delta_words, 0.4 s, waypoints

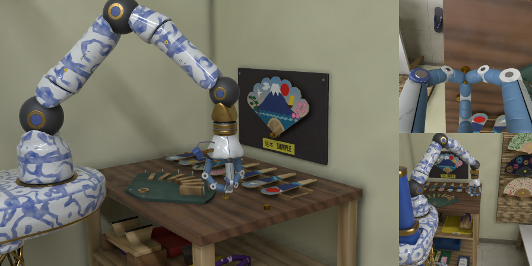R 54 400 1277, -1 100 -1, -19 1 98, 1, tips 0 -9 132, 8 4 132, -6 4 132. Base. Camera 473, -1 19 98, 100 3 0

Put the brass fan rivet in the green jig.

R left 95 up 16 away 105 close 1t500506496i492495494m509495494 B500500500
